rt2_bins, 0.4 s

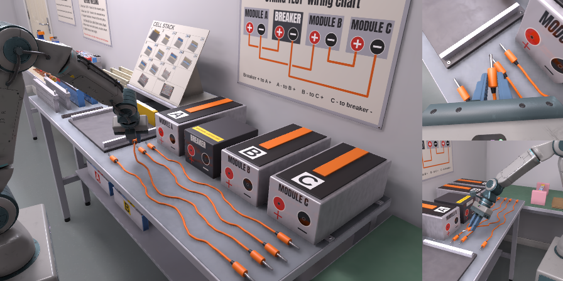R 496 261 924, 22 53 -82, 93 -38 0, 17. Camera 210 -850 1451, 42 80 -43, 88 -47 0

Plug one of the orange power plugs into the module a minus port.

0 137 116 134 128 127 73 255
